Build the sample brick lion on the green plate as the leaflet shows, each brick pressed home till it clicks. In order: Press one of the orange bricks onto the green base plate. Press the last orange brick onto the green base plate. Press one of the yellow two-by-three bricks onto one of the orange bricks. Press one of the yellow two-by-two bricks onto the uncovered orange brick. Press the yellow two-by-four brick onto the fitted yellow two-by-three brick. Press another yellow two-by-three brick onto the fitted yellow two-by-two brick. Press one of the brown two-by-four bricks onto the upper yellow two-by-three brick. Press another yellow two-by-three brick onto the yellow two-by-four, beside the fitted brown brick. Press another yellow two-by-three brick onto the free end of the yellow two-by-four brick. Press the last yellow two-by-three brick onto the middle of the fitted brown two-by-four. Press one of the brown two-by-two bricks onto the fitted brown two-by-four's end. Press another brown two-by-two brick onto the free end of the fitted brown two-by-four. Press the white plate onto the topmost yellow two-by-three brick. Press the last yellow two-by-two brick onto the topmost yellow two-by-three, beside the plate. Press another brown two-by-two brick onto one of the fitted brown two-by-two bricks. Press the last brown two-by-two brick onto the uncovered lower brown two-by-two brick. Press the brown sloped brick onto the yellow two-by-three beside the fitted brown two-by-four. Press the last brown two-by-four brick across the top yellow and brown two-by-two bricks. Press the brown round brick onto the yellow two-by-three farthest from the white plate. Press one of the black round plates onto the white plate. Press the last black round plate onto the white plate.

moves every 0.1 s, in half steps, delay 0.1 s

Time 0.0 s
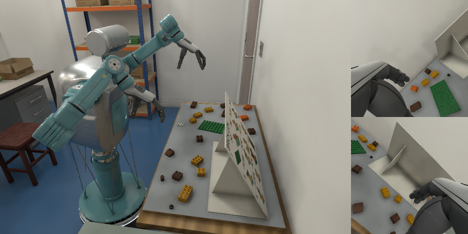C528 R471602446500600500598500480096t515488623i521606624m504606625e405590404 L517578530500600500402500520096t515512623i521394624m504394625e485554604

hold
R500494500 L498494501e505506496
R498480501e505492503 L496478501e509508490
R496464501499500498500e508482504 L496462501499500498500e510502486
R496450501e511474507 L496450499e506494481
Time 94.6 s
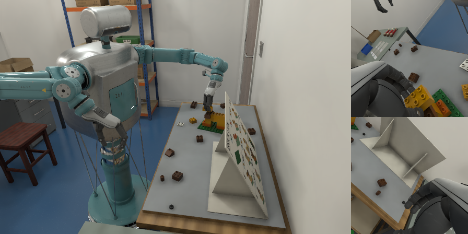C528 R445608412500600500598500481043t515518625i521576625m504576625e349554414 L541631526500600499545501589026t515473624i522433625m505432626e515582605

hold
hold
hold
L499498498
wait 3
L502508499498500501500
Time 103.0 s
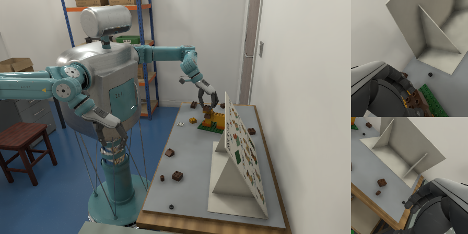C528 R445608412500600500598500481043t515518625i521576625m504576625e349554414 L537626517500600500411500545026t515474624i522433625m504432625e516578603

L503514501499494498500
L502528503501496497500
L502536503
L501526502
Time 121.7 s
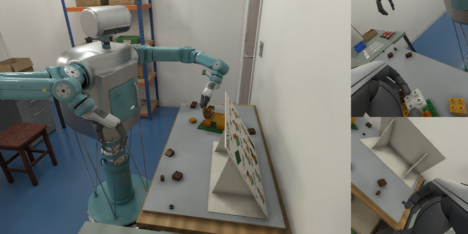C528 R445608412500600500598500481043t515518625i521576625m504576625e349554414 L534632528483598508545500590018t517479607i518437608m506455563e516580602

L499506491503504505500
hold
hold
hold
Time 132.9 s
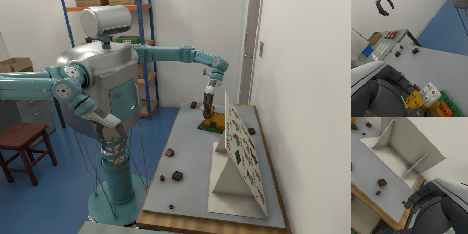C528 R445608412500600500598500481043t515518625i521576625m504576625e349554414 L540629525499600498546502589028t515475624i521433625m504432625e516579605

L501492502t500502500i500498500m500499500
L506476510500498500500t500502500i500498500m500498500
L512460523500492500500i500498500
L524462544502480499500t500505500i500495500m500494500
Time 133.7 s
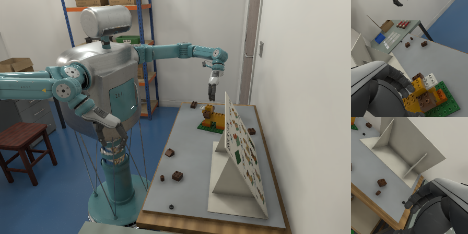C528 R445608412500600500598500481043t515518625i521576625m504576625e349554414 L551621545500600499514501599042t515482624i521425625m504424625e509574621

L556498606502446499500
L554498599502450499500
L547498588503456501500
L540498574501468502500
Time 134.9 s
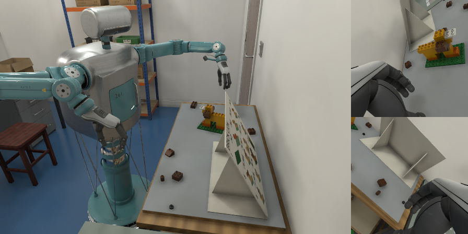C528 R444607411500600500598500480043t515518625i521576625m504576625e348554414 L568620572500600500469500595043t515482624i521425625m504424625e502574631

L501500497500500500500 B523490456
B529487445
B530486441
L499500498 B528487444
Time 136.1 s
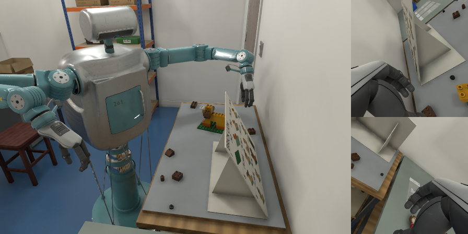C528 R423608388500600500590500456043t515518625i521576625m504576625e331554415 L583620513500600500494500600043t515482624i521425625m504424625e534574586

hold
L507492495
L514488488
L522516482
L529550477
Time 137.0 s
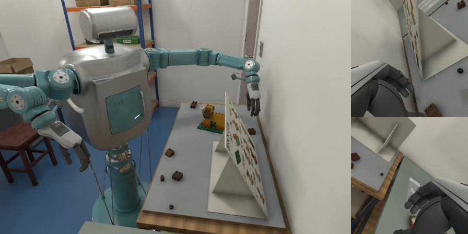C528 R423608388500600500590500456043t515518625i521576625m504576625e331554414 L591634506500600500494500600043t515482624i521425625m504424625e539580574

L511548494
L506540497
L501522499
L500508500
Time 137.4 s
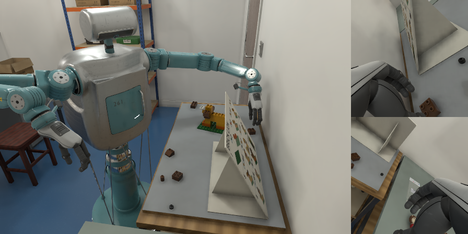C528 R423608388500600500590500456043t515518625i521576625m504576625e331554414 L593643505500600500494500600043t515482624i521425625m504424625e539584571

hold
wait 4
L500498500
hold
hold
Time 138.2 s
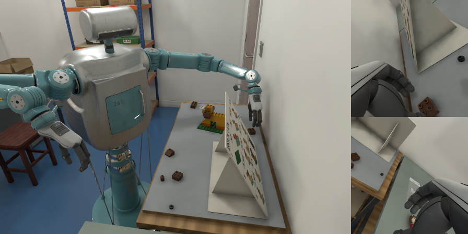C528 R423608388500600500590500456043t515518625i521576625m504576625e331554414 L593643505500600500494500600043t515482624i521425625m504424625e539584571

hold
L500516500
L501532499
L500540497e501510490
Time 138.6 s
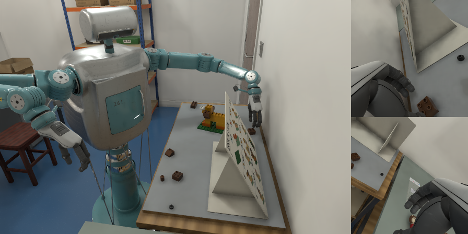C528 R423608388500600500590500456043t515518625i521576625m504576625e331554414 L593647505500600500494500600043t515482624i521425625m504424625e539585570

L499540499
L500532500
L500526500t500497500i500503500m500503500
L500516500t500495500i500505500m500505500
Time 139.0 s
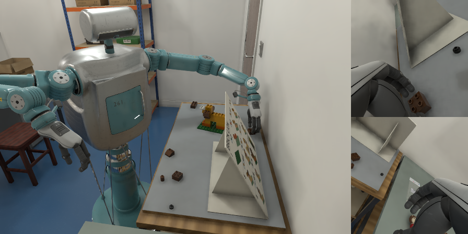C528 R423608388500600500590500456043t515518625i521576625m504576625e331554415 L593654505500600500494500600042t515482624i521425625m504425625e539588568

L500508500
L500502500t500496500i500505500m500505500
Lt500496500i500505500m500505500
Li500505500m500505500
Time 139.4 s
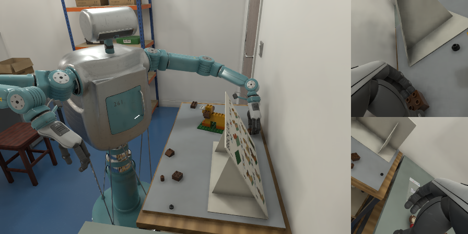C528 R423608388500600500590500456043t515518625i521576625m504576625e331554415 L593655505500600500494500600030t515477624i521431625m504431625e539588568

L500498503t500501500i501500500m500505500
L497480503t500493499i500504499m500502499
L492462506t501484496i500509497m500503498
L478456518t502477493i499514496m501505497
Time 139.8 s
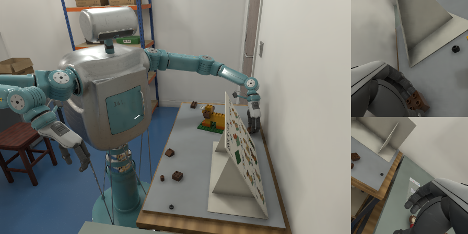C528 R423608388500600500590500456043t515518625i521576625m504576625e331554415 L593651505500600500494500600028t516475624i521433625m504433625e539586571

L466462531
L459472536i499514496m500508498
L462482533
L475492518
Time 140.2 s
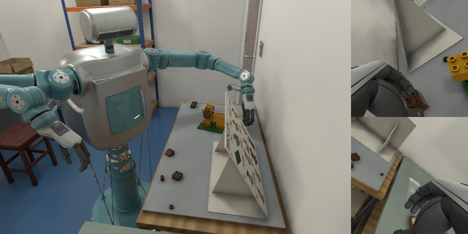C528 R423608388500600500590500456043t515518625i521576625m504576625e331554415 L585645512501600500494500600026t516474624i521433625m504433625e535582583

L492498506
hold
hold
B499499501
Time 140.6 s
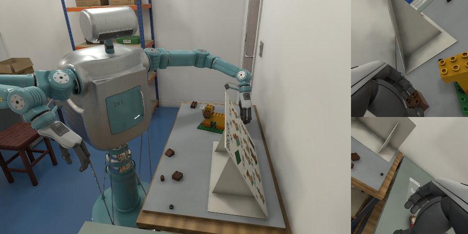C528 R423608388500600500590500456043t515518625i521576625m504576625e331554415 L584644513500600500494500600026t516474624i521433625m503433625e534582584

B497495511
B495486527
B492476544
Lt501480494 B489470556
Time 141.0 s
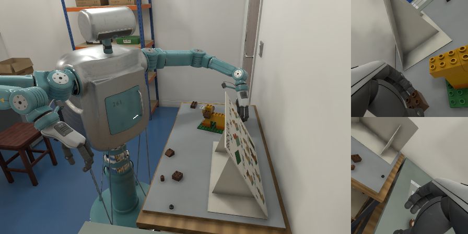C528 R428608386500600500593500463043t515518625i521576625m504576625e334554406 L579645523500600500486500599026t516474624i521433625m503433625e524582590

B488468560
B490470556
B492476544
B495485528
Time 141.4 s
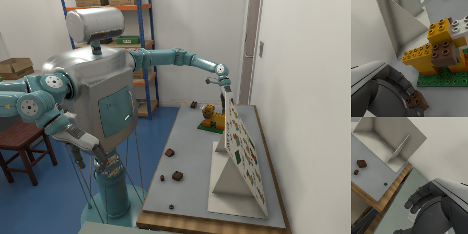C528 R438608383500600500598500480043t515518625i521576625m504576625e342554387 L563644544500600500469500595026t516474624i521433625m503433625e499582601

hold
hold
hold
hold
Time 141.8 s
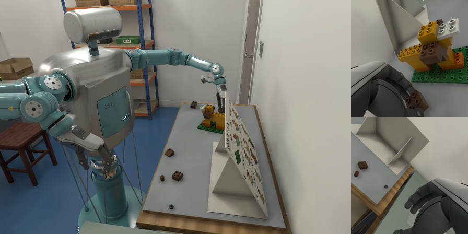C528 R440608383500600500598500481043t515518625i521576625m504576625e343554385 L562644545500600500468500595026t516474624i521433625m503433625e496582602

hold
hold
hold
L499476498500498500500
L495452496500494500500
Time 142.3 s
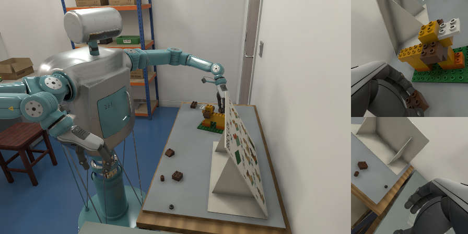C528 R439608383500600500598500481043t515518625i521576625m504576625e343554385 L562644545500600500468500595026t516474624i521433625m503433625e496581602

L488436489500484500500
L483428480500472500500
L473416470500462500500t500480495m501508497
L462412460497456499500
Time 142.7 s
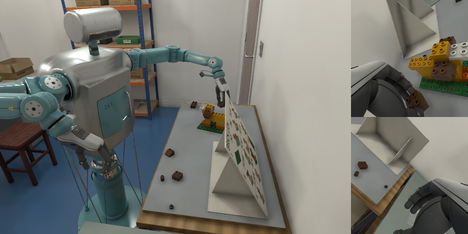C528 R439608383500600500598500481043t515518625i521576625m504576625e343554385 L559630542500600500454500589026t516474624i521433625m503433625e492576607

L451424446497454499500
L442442435498454501500
L436468430498456501500
L438492430497458499500
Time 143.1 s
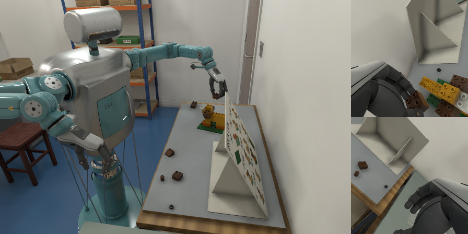C528 R439608383500600500598500481043t515518625i521576625m504576625e343554385 L546615528501600500425501567026t514475624i521434625m504433625e491573607

L447510439497464499500e526498474
L457520452498470501500
L474530471498480501500
L488538489
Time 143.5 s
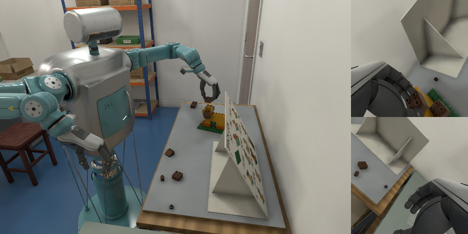C528 R439608383500600500598500481043t515518625i521576625m504576625e343554385 L537618518502600499413502549026t514475624i521434625m504433625e496574602

L496526498t502479494
L499510498500498500500
hold
hold
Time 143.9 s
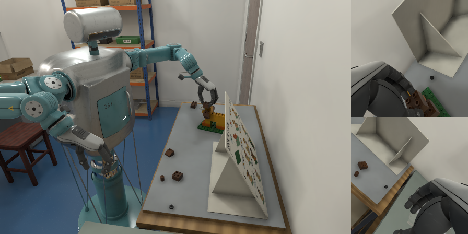C528 R439608383500600500598500481043t515518625i521576625m504576625e343554385 L537622518502600499412502547026t514475624i521434625m504433625e497575601

hold
hold
L501504502500502500500
L501510502
L502524503
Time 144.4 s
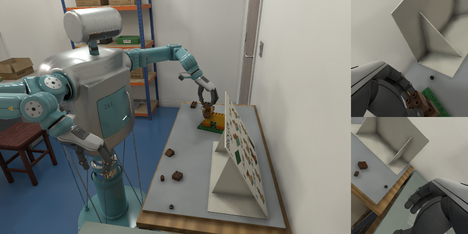C528 R439608383500600500598500481043t515518625i521576625m504576625e343554385 L537623518502600499412502548026t514475624i521434625m504433625e496575602

L502536503
L501528502
hold
hold
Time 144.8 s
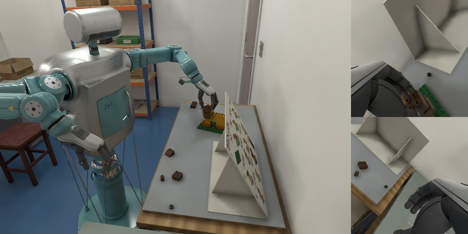C528 R439608383500600500598500481043t515518625i521576625m504576625e343554385 L537628518502600499412502548026t515475624i521434625m504433625e496577602

hold
L501504502t503478493
L502508503
L502514503
L499518503
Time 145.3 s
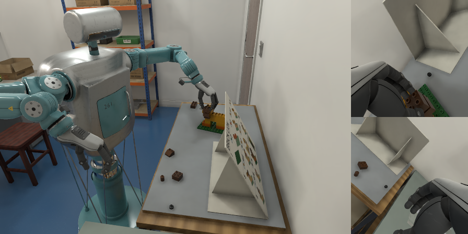C528 R439608383500600500598500481043t515518625i521576625m504576625e343554385 L537629518502600499412502548026t516474624i521434625m504434625e496577602

L499516503
L501514502t501479494i500514496
hold
hold
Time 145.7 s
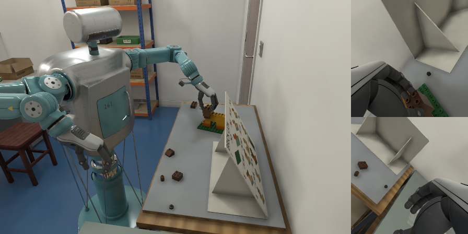C528 R439608383500600500598500481043t515518625i521576625m504576625e343554385 L537630518502600498412503548026t516474624i521434625m504434625e496577602

L499506503
L499502503t500484496i499510497m500505498
L501500502t500495499i500504499m500502499
L501498502t500501500i500499500m500499500
L501496502t500501500i500499500m500499500
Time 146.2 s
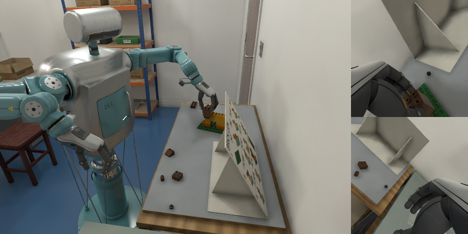C528 R439608383500600500598500481043t515518625i521576625m504576625e343554385 L537629518502600499412502548028t516475624i521433625m504433625e496577602

L499492498t500502500i500499500m500498500
L494478487t500502500i500498500m500498500
L486464471t500502500i500498500m500498500
L475472442501502502500t499505500i500494500m500494500e536492456
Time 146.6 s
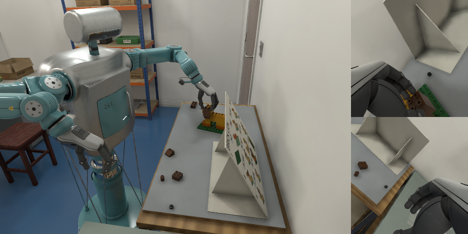C528 R439608383500600500598500481043t515518625i521576625m504576625e343554385 L537626517502600499412502548032t516478624i522430625m504430625e498577600

L465490416e550498430
L458508398502502499500i500496500e556508409
L453516390500502500500m500498500e553512397
L452520388500504500500
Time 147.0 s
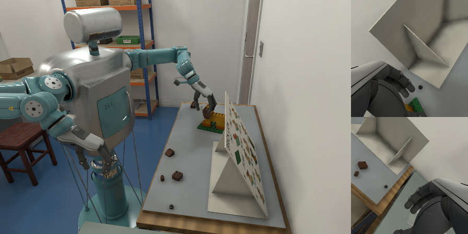C528 R439608383500600500598500481043t515518625i521576625m504576625e343555385 L527625496501600500413501549042t516482624i522425625m504425625e509577582

L452520388
L452520388500502500500
L451520387498502501500e513516377
L451520387498504501500e503512379
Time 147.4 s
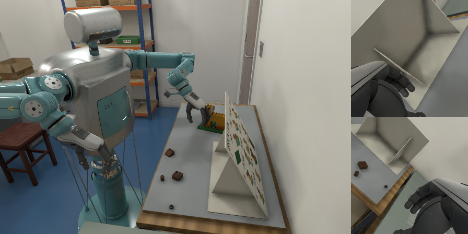C528 R439608383500600500598500481043t515518625i521576625m504576625e343554385 L518629475501600500414501551043t516482624i522425625m504424625e514582556

L452518388500504500500e491512379
L452520388e481514382
L452520388500502500500e472514387
L455520393498504501500e466514396
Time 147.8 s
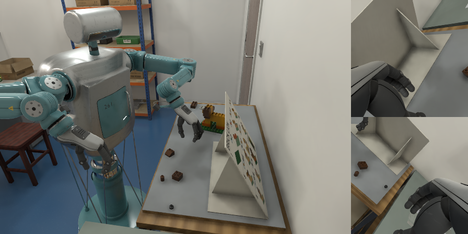C528 R439608383500600500598500481043t515518625i521576625m504576625e343554385 L507634448500600500415500553043t516482624i522425625m504424625e510584530

L458520401e461512406
L463522417
L470526431500502500500
L481534455
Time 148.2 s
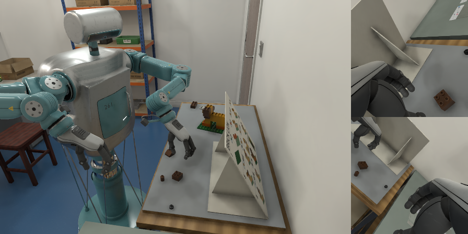C528 R439608383500600500598500481043t515518625i521576625m504576625e343555385 L499638431500600500416500554043t516482624i522425625m504424625e502587512

L491536475
L496524491
hold
hold
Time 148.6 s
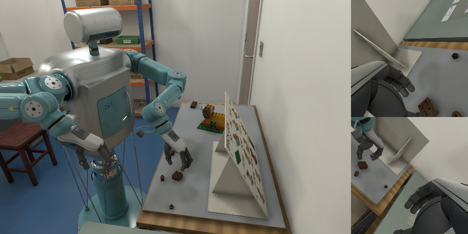C528 R439608383500600500598500481043t515518625i521576625m504576625e343555385 L497644426500600501416499554043t516482624i522425625m504424625e499590509

L503500501
L503502501
L502516499
L502530499499502498500
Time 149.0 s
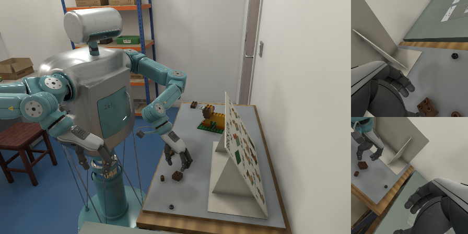C528 R439608383500600500598500481043t515518625i521576625m504576625e343555385 L497644426500600500416500554043t516482624i522425625m504424625e499591510

L502538499
L502538499e489536505
L500532500
L498526501t500497500i500503500m500503500
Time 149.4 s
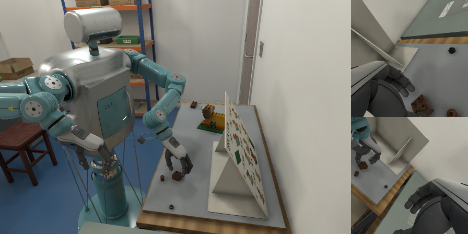C528 R439608383500600500598500481043t515518625i521576625m504576625e343554385 L497652426500600500417500555043t516482624i522425625m504424625e497597510

L500516500t500495500i500505500m500505500
L499508498i500505500m500505500
L500504500t499496500i500505500m500505500
Lt499497500i500505500m500505500
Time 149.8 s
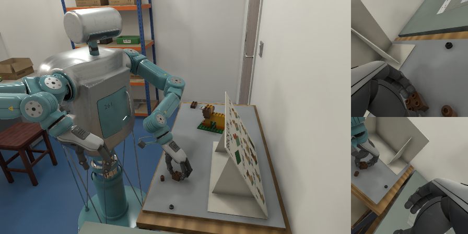C528 R439608383500600500598500481043t515518625i521576625m504576625e343554385 L497655426500600500417500555032t516477624i522430626m504430625e496598510

Lt500497500i500505500m500505500
L501496502t500501500i500501500m500505500
L504476509t500496499i499503499m500501499
L509454521t501486497i499508497m500502498
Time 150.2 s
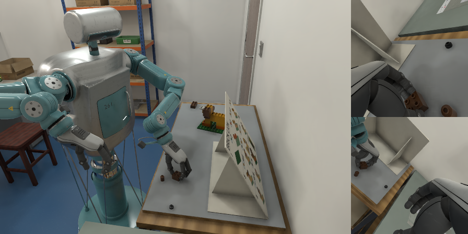C528 R439608383500600500598500481043t515518625i521576625m504576625e343554385 L498653426501600500417501555029t515478624i521433626m504434626e497597511

L520446546498498501500t502478494i499513496m500504498
L532448572t502478494i500513496m500506498
L541454593500498500500i500514496m500507498e550474584
L545458602503496501500e547472596
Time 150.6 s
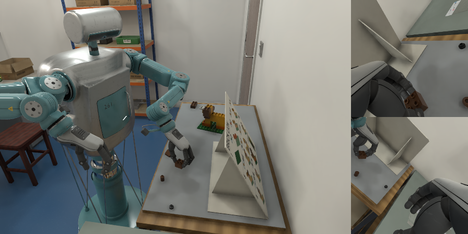C528 R439608383500600500598500481043t515518625i521576625m504576625e343554385 L503643438500600499416501554026t515475624i521434625m504433625e506593524

L545460607i499514496e538474604
L546462608500496500500e530476609
L546462608500496500500e521474613
L548462607e511474612
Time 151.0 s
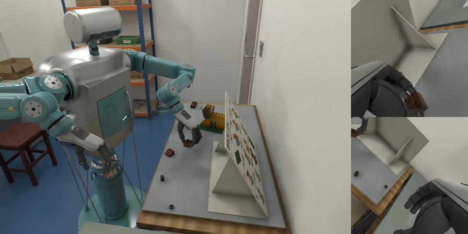C528 R439608383500600500598500481043t515518625i521576625m504576625e343554385 L512635460501600499415501552026t515475624i521434625m504433625e513587548

L548460607503498501500e502472613
L546462608503496501500e492472612
L547462606e483470613
L547460606500496500500
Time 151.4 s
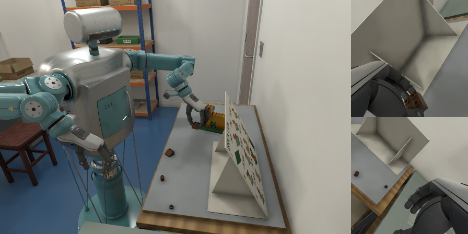C528 R439608383500600500598500481043t515518625i521576625m504576625e343554385 L524625486501600499413501550026t515475624i521434625m504433625e512581572

L545462607
L545460607500496500500
L548460607
L547462606
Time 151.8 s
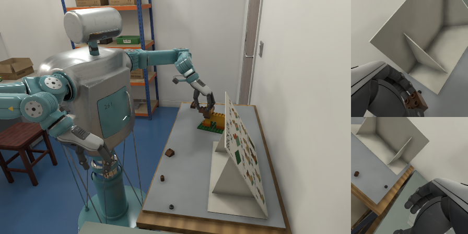C528 R439608383500600500598500481043t515518625i521576625m504576625e343554385 L532618506501600499412501548026t515475624i521434625m504433625e502577594

L545470602500496500500
L542480594
L534506578
L525532558503498501500
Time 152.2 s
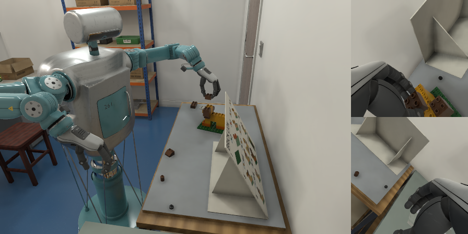C528 R439608383500600500598500481043t515518625i521576625m504576625e343554385 L542612527501600498412502547026t515475624i521434625m504433625e491574608

L513544532
L505544511
L500528500
hold
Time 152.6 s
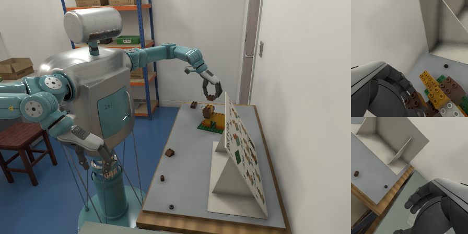C528 R439608383500600500598500481043t515518625i521576625m504576625e343554385 L544621533501600500411501546026t515475624i521434625m504433625e489575610

hold
L500500500
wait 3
L502500499
hold
hold
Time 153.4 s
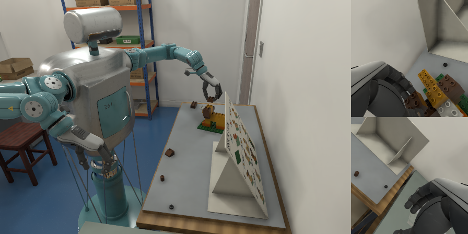C528 R439608383500600500598500481043t515518625i521576625m504576625e343554385 L544622533501600500411501546026t515475624i521434625m504433625e489575610

hold
L502506499498500501500t501479494
L502514496
L500528496498500501500
L500536496
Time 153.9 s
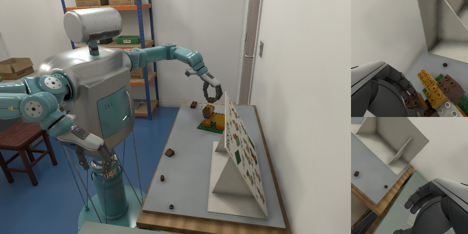C528 R439608383500600500598500481043t515518625i521576625m504576625e343554385 L545624532500600499411501546026t514475624i521434625m504433625e489576609

L499526498
L499510498
hold
L500500500
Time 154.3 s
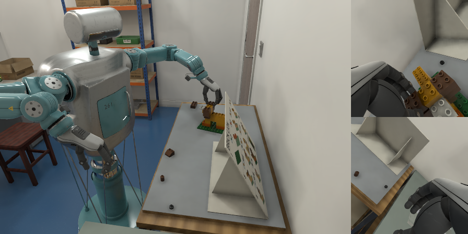C528 R439608383500600500598500481043t515518625i521576625m504576625e343554385 L544628532500600499411501546026t514475624i521434625m504433625e489577609

hold
L500504500
L500508500
L499514498
L499518498
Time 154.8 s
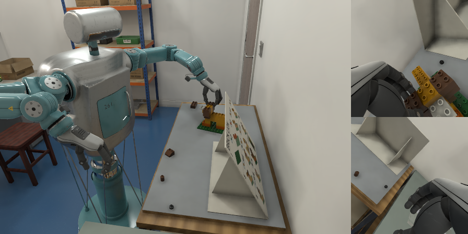C528 R439608383500600500598500481043t515518625i521576625m504576625e343554385 L544629532500600498411501546026t514475624i521434625m504434625e489577609

L500518500
hold
hold
R526500511500502500500m500499501 L500506500
